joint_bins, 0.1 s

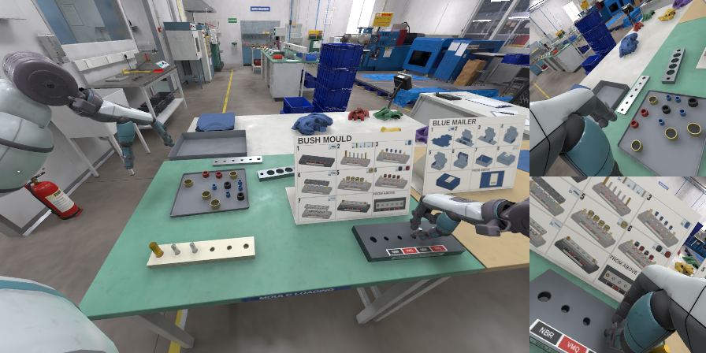R joints 106 67 -85 115 68 -49 24, 704 -251 914, 2 3 -100, 86 50 3, 2, tips 22 40 154, 24 71 156, 8 56 79. L joints 6 65 54 124 76 -91 13, 497 568 1081, 0 0 -100, -100 0 0, 119, tips 21 14 152, 30 -130 154, 6 -130 154. Torso joints 412. Base. Head 26 39. Camera 222 37 1374, 70 33 -64, 43 -90 0

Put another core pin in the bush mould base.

129 128 129 130 127 125 131 10 128 126 128 128 130 128 128 128 128 128 128 128 128 128 128 128 255 128 128 128 128 128 128 128 128 128 128 128 128 128 128 128
